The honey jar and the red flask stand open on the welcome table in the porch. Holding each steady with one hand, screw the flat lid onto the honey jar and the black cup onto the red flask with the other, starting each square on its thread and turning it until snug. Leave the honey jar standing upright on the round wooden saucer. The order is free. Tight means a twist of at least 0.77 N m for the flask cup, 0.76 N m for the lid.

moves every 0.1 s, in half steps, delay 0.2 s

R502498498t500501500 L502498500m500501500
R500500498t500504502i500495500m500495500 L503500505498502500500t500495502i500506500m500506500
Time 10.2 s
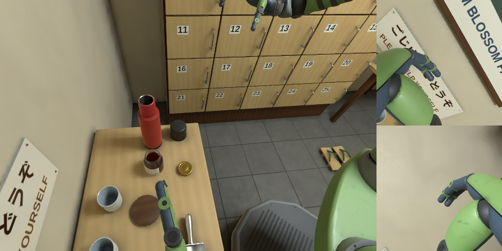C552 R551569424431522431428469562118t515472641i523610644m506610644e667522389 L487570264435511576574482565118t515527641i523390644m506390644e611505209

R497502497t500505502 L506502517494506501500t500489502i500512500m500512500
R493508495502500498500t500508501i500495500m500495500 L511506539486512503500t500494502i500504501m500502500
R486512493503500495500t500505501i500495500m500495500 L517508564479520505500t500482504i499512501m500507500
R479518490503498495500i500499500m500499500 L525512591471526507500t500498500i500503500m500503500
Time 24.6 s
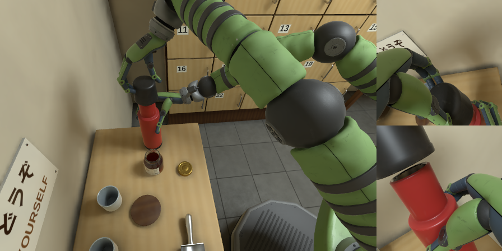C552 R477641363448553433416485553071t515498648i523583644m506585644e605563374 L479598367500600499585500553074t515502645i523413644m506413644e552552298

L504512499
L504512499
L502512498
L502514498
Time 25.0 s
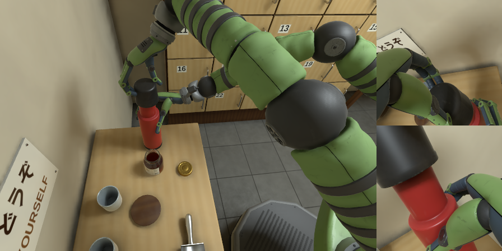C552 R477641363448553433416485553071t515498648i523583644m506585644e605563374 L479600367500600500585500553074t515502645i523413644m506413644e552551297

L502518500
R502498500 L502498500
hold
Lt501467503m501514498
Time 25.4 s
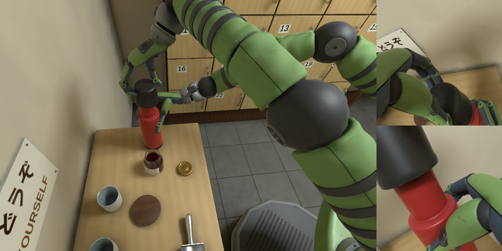C552 R478641363448553433416486553071t516498648i523583644m506585644e605563374 L479601367499600500585501553074t515502645i523413644m505414644e551551297

hold
hold
hold
L502498498
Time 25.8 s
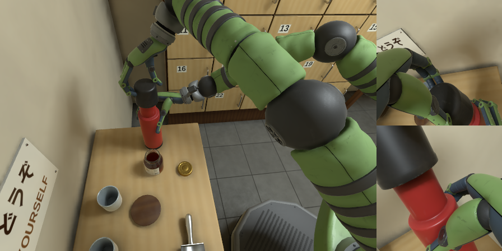C552 R478641364448553433416486553071t516498648i523583644m506585644e605563374 L479600367500600499585501553074t514502645i523413644m506413644e552551297

L499496496
Rt500531502 L499498496
L499502496
L502506498
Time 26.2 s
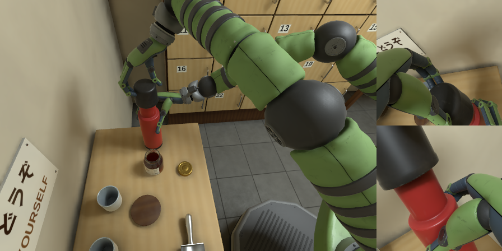C552 R478641363448553433416485553071t515498648i523583644m506585644e605563374 L479600367500600499585500553074t514502645i523413644m506413645e551551297

L502508498
L502510498
L502510500
L504508499
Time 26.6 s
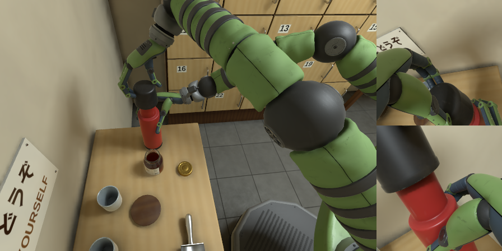C552 R478641363448553433416486553071t515498648i523583644m506585644e605563374 L479602366500600499585500553074t514502645i523413644m506413645e551552297

L504504499t503468503i497528495
hold
hold
L502506498
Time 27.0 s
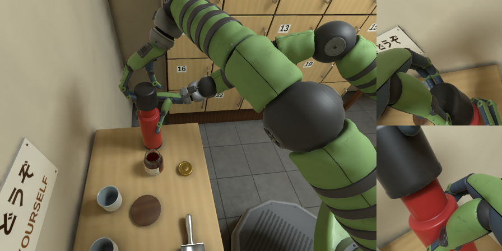C552 R478641363448553433416485553071t515498648i523583644m506585644e605563374 L479603366500600499585500553074t514502645i523413644m506413645e551552296

L502514498
L502526498
L504532499
L504536499
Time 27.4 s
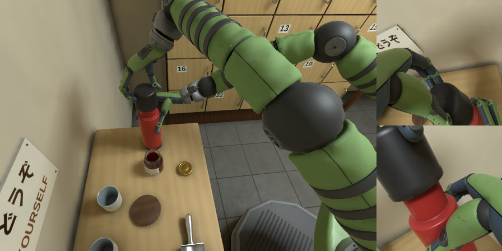C552 R477641363448553433416485553071t515498648i523583644m506585644e605563374 L479605366500600500585500553074t515502645i523413644m506413645e550552296

L504532499
L502528500
L502520500
hold
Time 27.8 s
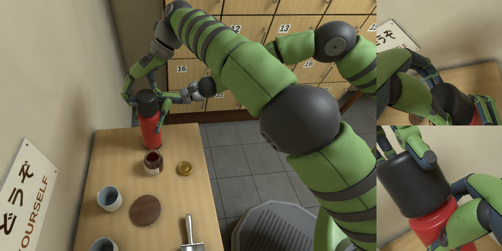C552 R477641363448553433416485553071t515498648i523583644m506585644e605563374 L479611366500600499585500553074t515502645i523413644m506413645e549552295

hold
hold
L502504498500526500500
L503504495500554502500
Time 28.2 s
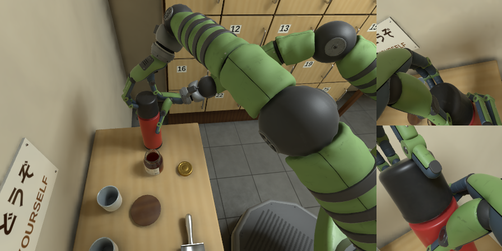C552 R478641363448553433416486553071t515499648i523583644m506585644e605563374 L479613366500600499585500553074t515502645i523413644m506413645e549553295

L505504493502576500500
L502504491502580500500
L503504493500582500500
Rt501530502 L503504495500582502500
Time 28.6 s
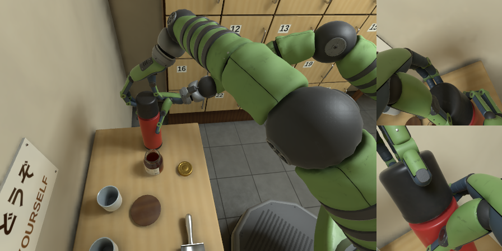C552 R478641363448553433416486553071t515498648i523583644m506585644e605563374 L479613366499600500595501532074t515502645i522413644m506413645e547546287

L503504495500582502500
L501504494502582500500
L499502494500582500500
L499502494500582500500
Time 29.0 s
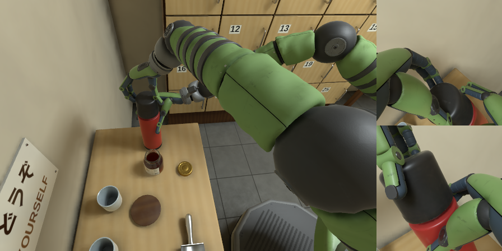C552 R477641363448553433416485553071t515498648i523583644m506585644e605563374 L479613365499600500598501478074t515502645i522413644m506413645e544540273

L499502496500582500500
L499502496502578500500
L499502496502558500500
L501502496502536502500
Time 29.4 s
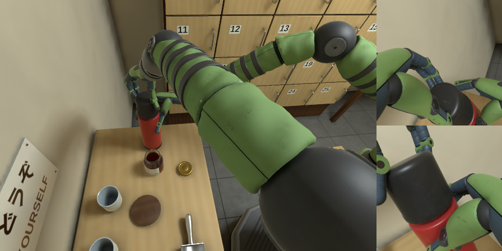C552 R477641363448553433417485553071t515498648i523583644m506586644e605563374 L478613364500600499576500435074t515502645i522413644m506413645e538542262

L504502499502518502500
L504500499502512500500t500468503
L502502500500510500500
L502502498500510500500
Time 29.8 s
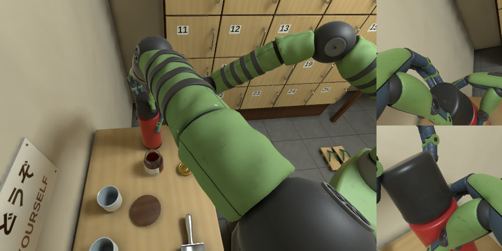C552 R477641363448553433417485553071t515498648i523583644m506586644e605563374 L478613364499600500561501421074t515502645i522413644m506413645e533546256

L502502498500510500500
L502502498500508500500
L502502498500508500500
L502502498500510500500
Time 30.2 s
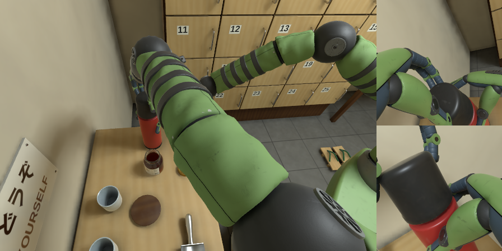C552 R477641363448553433417485553071t514498648i523583644m506586644e605563374 L478613364500600500556501417074t514502645i522413644m506413645e532548256

L502502498500510500500
Rt502529502 L502502498500510500500
L502502500500510500500
L504502499500510500500
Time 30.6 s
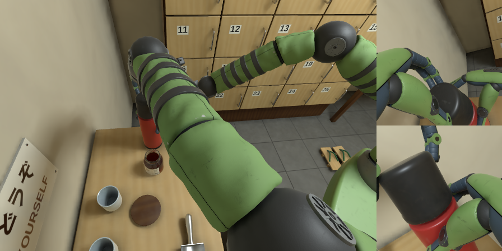C552 R477641363448553433417485553071t514498648i523583644m506586644e605563374 L478613364500600500552501415074t514502645i522413644m506413645e531549255

L504504501500510500500e483528498
L504504501500510500500e478538495
L502504500500510500500e473548492
L501502496500508500500e475546491
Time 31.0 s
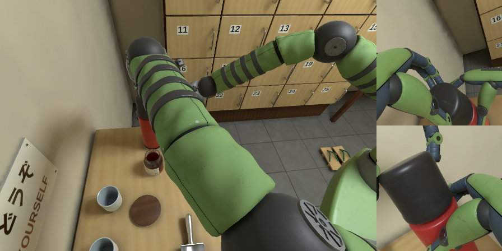C552 R478641363448553433417485553073t514497647i523583644m506586644e605563374 L478613364499600501547501412074t514502645i522413644m506413645e530551254

hold
hold
L502502498500502500500
Rt503531503i498473494m500483497
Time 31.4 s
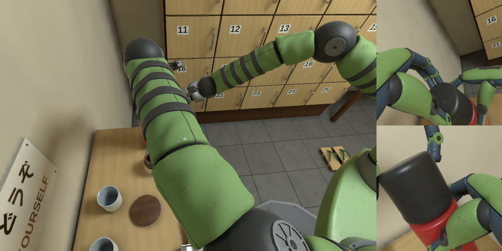C552 R477641363448553433417485553073t514496647i523583644m506586644e605563374 L478613364500600501543501410074t514502645i522413644m506413645e526558253

hold
hold
L502498500500500500500
hold
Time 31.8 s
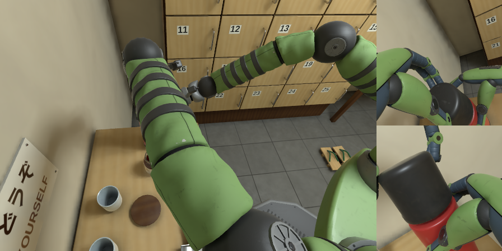C552 R477641363448553433416485553072t515498648i524583644m506586644e605563374 L478613364500600501543501410074t514502645i522413644m506413645e526558252

hold
L504498499
hold
Lt503469503
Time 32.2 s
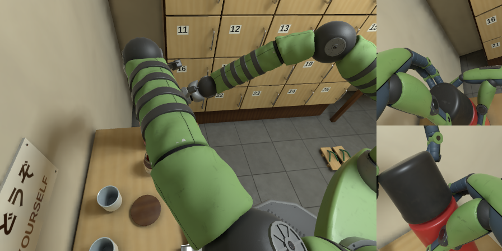C552 R477641363448553433416485553071t515498648i524583644m506586644e605563374 L478613364500600501543501410074t514502645i522413644m506413645e526558252

L502498500
hold
Lt502473504i498524497m500513498
Lt501489502i499510499m500505499
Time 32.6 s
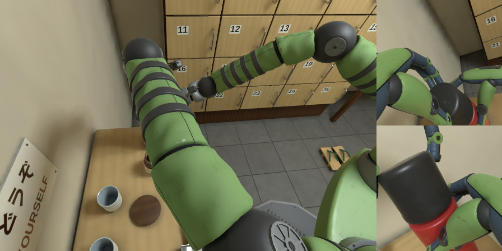C552 R477641363448553433416485553071t515498648i524583644m506586644e605563374 L478613364500600500543501410074t514502645i522413644m506413645e526558252

Lt500501500i500499500m500499500
hold
Lt500501500i500499500m500499500
Lt500501500i500499500m500498500
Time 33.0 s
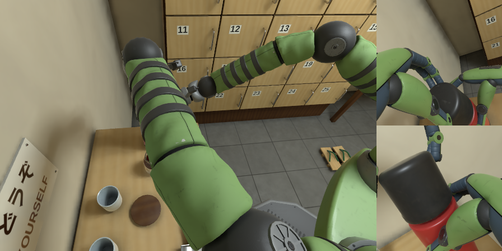C552 R477641363448553433416485553071t515498648i524583644m506586644e605563374 L478613364500600501543501410078t514504644i523411644m506411645e526558252

Lt500504499i500496500m500496500
Lt500511500i500490499m500491499
Lt500510498i500492499m501494499
Lt501503499i500497499
Lt501502499i500502500
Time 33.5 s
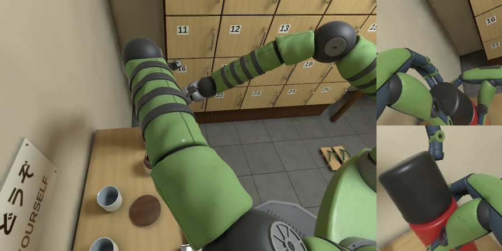C552 R478641363448553433416485553071t515498648i524583644m506586644e605563374 L478613364500600501543501410088t514509644i523405644m506406645e526558252

L502500502500494500500
R502498500 L503502503500484500500
L505502505498460500500t500502498
L507500505498436500500
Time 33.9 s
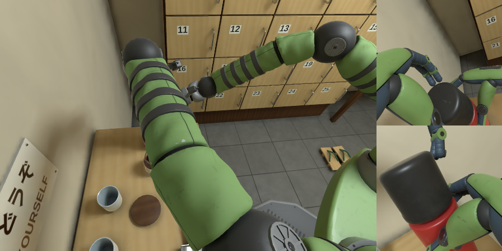C552 R477641363448553433416485553071t515498648i524583644m506586644e605563374 L477613364500600501543501410095t515513645i523403644m506403644e526558252

L507496503498414500500
L505498503500402500500
L503496505500394500500
L503498505500386502500
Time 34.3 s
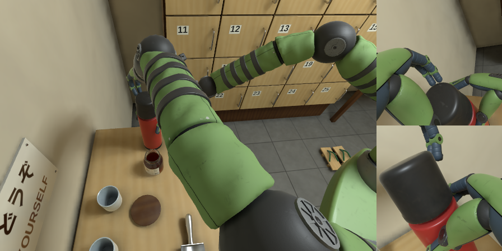C552 R477641363448553433416485553071t515498648i524583644m506586644e605563374 L478614365500600499570499428097t515515643i523404644m506403644e531550256

L503498505500380502500
L503498505498378502500
L503498505498380500500
L505498505498394500500
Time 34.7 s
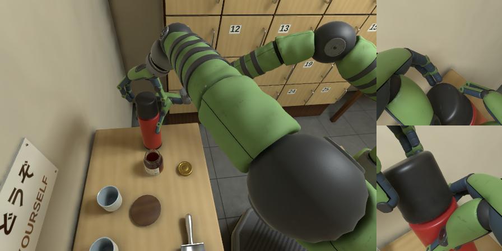C552 R477641363448553433416485553071t515498648i524583644m506586644e605563374 L478614365501600500597499477097t515515643i523404644m506403644e538546271

L505500503498410500500
L502500502498424500500
L502500500498444498500
L504500499500468500500
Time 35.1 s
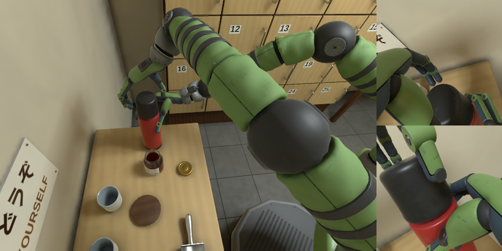C552 R477641363448553433416485553071t516498648i524583644m506586644e605563374 L478613366500600501587500550097t515515643i523404644m506403644e544555291

L503500497500488500500
Li500501500
Lt500498503i500506500m500506500
Lt500488501i500512500m500512500
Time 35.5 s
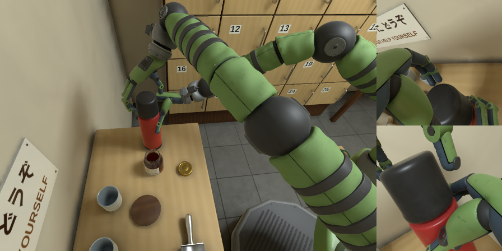C552 R477641363448553433416485553071t516498648i524583644m506586644e605563374 L478614367500600500572500570097t515515643i523404644m506403644e547563301

L504498499i500512500m500512500
Lt500498497i500512500m500512500
Lt500501499i501500500m500512500
Lt500501497i500498500m500499500
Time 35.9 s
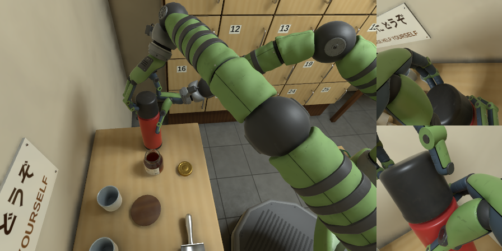C552 R477641363448553433416485553071t516498648i524583644m506585644e605563374 L478614366500600500572500570075t515504645i523414644m506414644e547564301

Lt501500500i500501500m500501499
Lt501486506i499513499m499508498
Lt501472506i498523496m499515496
Lt501461505i498526494m500516496
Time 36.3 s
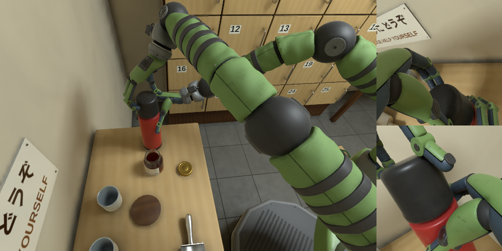C552 R477641363448553433416485553071t516498648i524583644m506585644e605563374 L478613367500600500572500570080t515511643i523415644m507416644e547564301

Lm500515496
Li498526494m500516496
hold
hold
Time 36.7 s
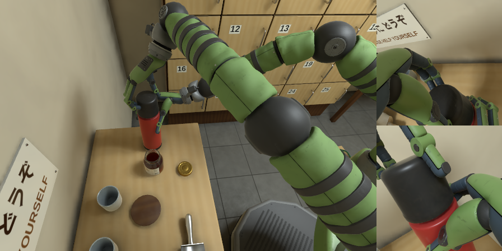C552 R477641363448553433416485553071t516498648i524583644m506585644e605563374 L478614366500600500572500570070t514503648i523418644m506419644e547564301

L504500499500524500500
L503500497500548500500
L505500495500568500500
L505500495502582500500
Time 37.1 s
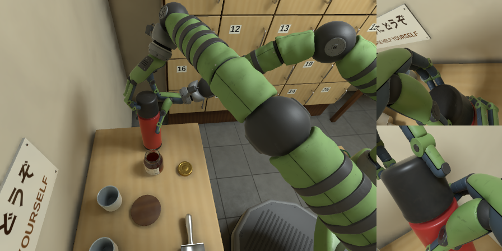C552 R477641363448553433416485553071t516498648i524583644m506585644e605563374 L478614366499600500572500570070t514504648i523419644m506419644e547563300

L505500495502600500500
Rt501528502i497473494 L505500495500616500500
L505500493500624500500
L505500493500624500500
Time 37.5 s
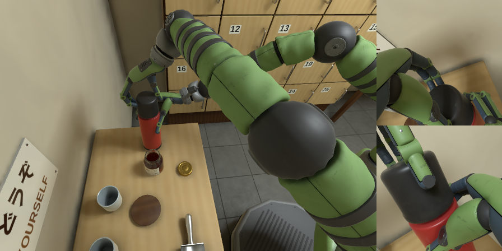C552 R477641363448553433417485553071t516498648i524583644m506585644e605563374 L478614366500600500596500528070t514503648i523419644m506419644e542550284

L503500493502616500500
L501500496502610500500
L501500496502602500500t501469502
L502500498502598500500e441582448
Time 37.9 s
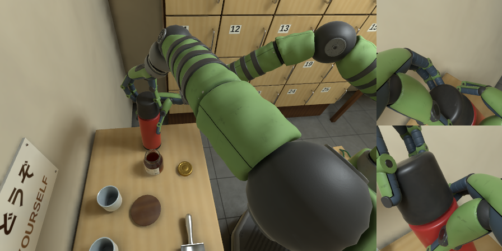C552 R477640363448553433417484553074t514495647i524583644m507585644e605563374 L478614365500600499590500457070t515503648i523418644m506419644e536546264

L499498496502582500500e444590464
L499498496502552500500
hold
Rt504531504i496474495
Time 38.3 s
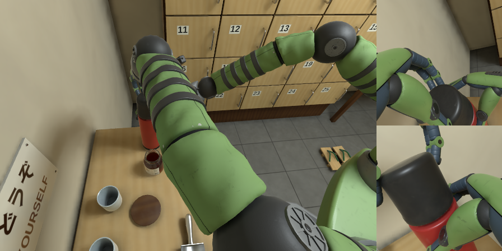C552 R477640363447553433417484553074t514495647i524583644m507585644e605563374 L478614365499600499552500414072t513505646i523418644m506418644e527556254

hold
hold
Lt502482503i499515497m500509498
Lt500498501i500501500m500501500
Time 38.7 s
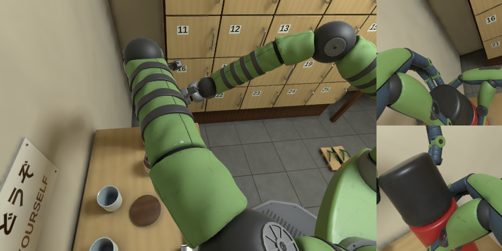C552 R477640363448553433417484553070t514498648i523583644m506585644e605563374 L478614365499600500543500410072t513505646i523418644m506418644e525560253

Lt500500501i500499500m500499500
Lt500501499i500499500m500499500
Lt500502499i500499500m500499500
Lt500502499i500499500m500499500
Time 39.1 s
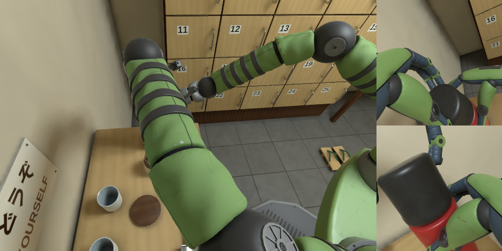C552 R477640363448553433417484553069t515499648i523582644m506585644e605563374 L478614365499600500543500410076t513506646i524416644m506416645e525560253

Lt501510499i500490500m500490499
Lt501515496i499487499m500486498
Lt501510497i499490499
L502498500t501502499i500498500m500497500
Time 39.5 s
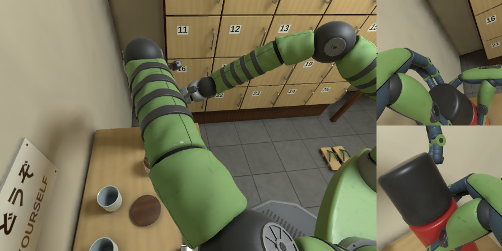C552 R477640363448553433417484553069t515499648i523582644m506585644e605563374 L478614365500600500543500410081t513509645i524413644m506414645e525560253

L502498500500496500500t501497500m500502500
L502500500500490500500
L504498501500472500500t500497499
L504498501500446500500t500498499
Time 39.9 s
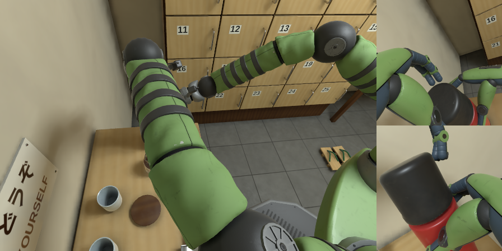C552 R477641363448553433416485553069t516499648i522582644m506585644e605563374 L478614364500600500543500410101t515518644i523403644m506402644e525560253

L507496503500422500500
L505498503500406500500
L505498503500396500500
Rt500527502i498474494 L503498503500388500500
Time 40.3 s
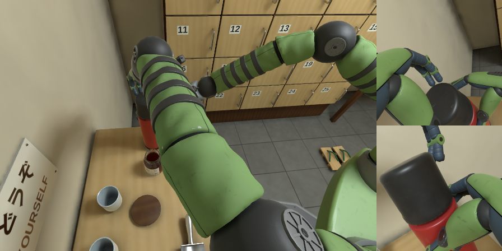C552 R477641363448553433416485553069t516499648i522582645m506585644e605563374 L478614365500600500566500424097t515515643i523403644m506403643e529553255

L503498503498382500500
L503496505498380502500
L503498505498378500500
L503498505498388502500
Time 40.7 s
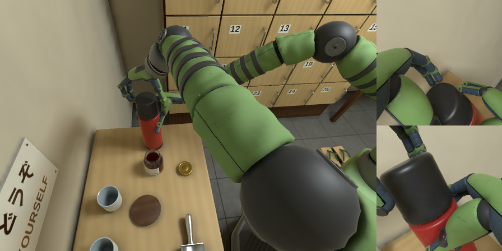C552 R477641363448553433416485553069t516499648i523582644m506584644e605563374 L478614365501600501596499470097t515515643i523403644m506403643e536547268

L503500503498404500500
L503500503498418500500
L502500502498434498500
Rt499527502 L504500501498458500500
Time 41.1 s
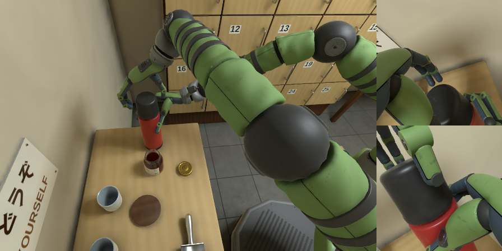C552 R477641363448553433416485553069t516499648i523582644m506584644e605563374 L478614366500600501589500545097t515515643i523403644m506403643e542554288

L504500499498480500500
hold
Lt500499503i500503500m500504501
Lt500492502i500509500m500510501
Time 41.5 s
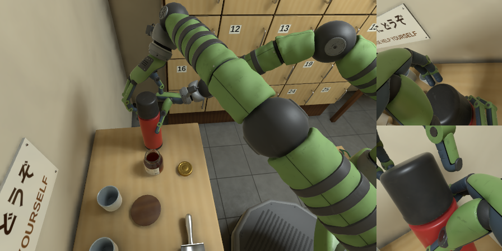C552 R478640363448553433416485553068t515500649i523582644m506584644e605563374 L478614367500600500572500570097t515515643i523403644m506403643e547564301

Lt500487500i500511499m500512500
Lt500496498i500511500m500512500
Lt500499499i500512500m500512500
Lt500501497i500512501m500498500
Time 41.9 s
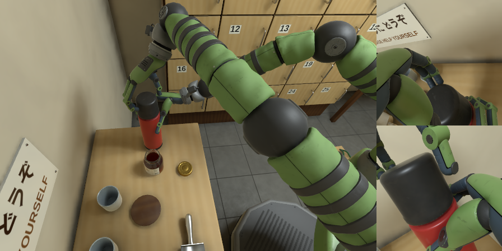C552 R478640363448553433416485553069t515499648i523582644m506584644e605563374 L478614367500600500571500570080t515507645i523412644m506413644e547565302

Lt500498499i500501500m500501499
Lt501485505i499509498m500507498
Lt501470507i498519495m500513497
Lt501461506i497526494m500515497
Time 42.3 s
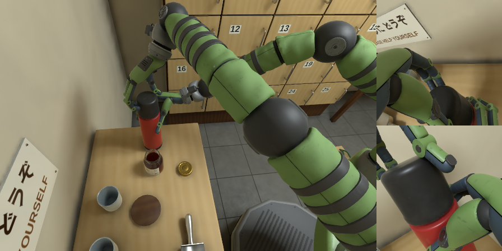C552 R478640363448553433416485553069t514499648i523582644m506584644e605563374 L478614366499600500571501570079t515511643i524418645m506416644e547565302

Lm500515496
Li497527493m500516496
Lt501469502m500517496
hold
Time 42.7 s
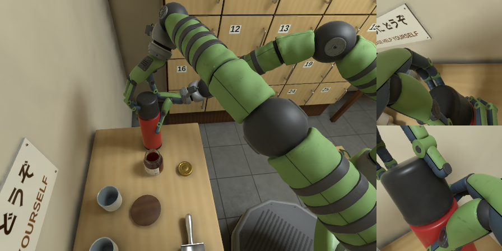C552 R477640363448553433416485553069t514499648i523582644m506584644e605563374 L478614366499600500571501570069t515502648i523419644m505417644e547565302

hold
L503500497502524500500
L505500497502548500500
L507500494502568500500
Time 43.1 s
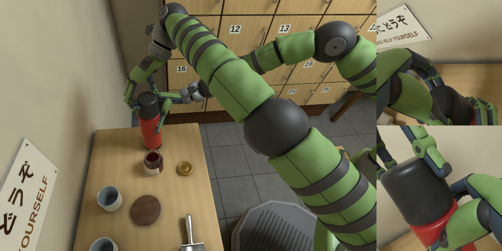C552 R477640363448553433416485553069t514499648i523582644m506584644e605563374 L478614366499600499571501570070t515504647i523419644m505418644e547565302

L507500494502582500500
L505500495500602500500
L505500495500618498500e459456374
L505500493500626500500
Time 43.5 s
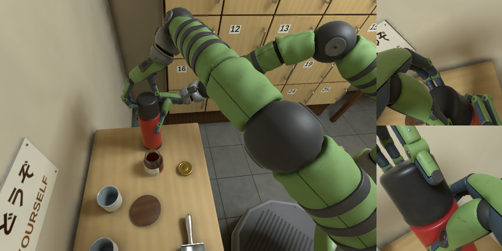C552 R477640363448553433416485553069t514499648i523582644m506584644e605563374 L478614366499600500587501548071t515504647i523419644m505418644e542554288

L503500493502624500500
L503500493502618500500t500467503i498526494m501515497
L501500494502610500500
L501500494502604500500e447562432
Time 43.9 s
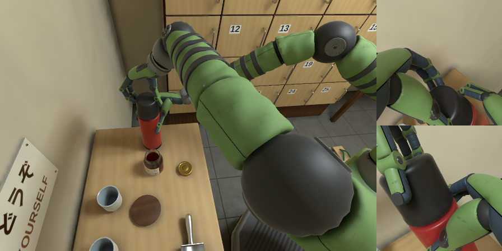C552 R477640363448553433417485553069t514499648i523582644m506584644e605563373 L478614366500600499596500473071t515504647i523419644m505418644e536547267

Rt502527502 L499500494502602500500e436602447
L497500495502582500500e441610466
L497498495502550500500
R504500501 L499498494t503469503m500516496
